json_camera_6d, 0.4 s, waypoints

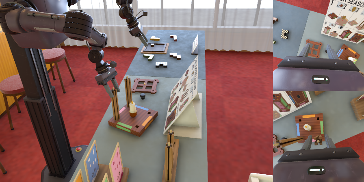R -112 7 1276, 40 87 30, -52 49 -70, 45. L 55 -289 1490, 55 71 43, -3 54 -84, 58. Base. Camera 1694, -6 -84 -54
{"right": {"position": [-0.112, 0.007, 1.276], "rotation": [0.752, -0.122, -0.648, -0.524, 0.485, -0.700], "gripper": 0.045}, "left": {"position": [0.055, -0.289, 1.490], "rotation": [0.836, -0.448, -0.316, -0.031, 0.537, -0.843], "gripper": 0.058}, "base": [0.000, 0.000, 0.000]}

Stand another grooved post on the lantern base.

{"right": {"position": [-0.107, -0.041, 1.229], "rotation": [0.765, -0.136, -0.630, -0.503, 0.485, -0.716], "gripper": 0.045}, "left": {"position": [0.055, -0.289, 1.490], "rotation": [0.836, -0.448, -0.317, -0.031, 0.537, -0.843], "gripper": 0.058}, "base": [0.000, 0.000, 0.000]}
